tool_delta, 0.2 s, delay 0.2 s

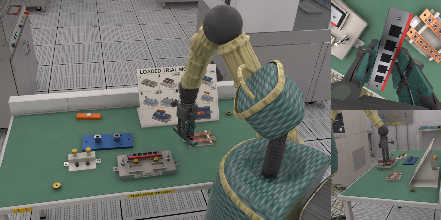R 122 992 1299, 1 100 1, 83 -1 56, 34. Base. Camera 1122, 2 56 83, 100 -3 0

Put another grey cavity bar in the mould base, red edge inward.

R493400493502501434466 B500500500
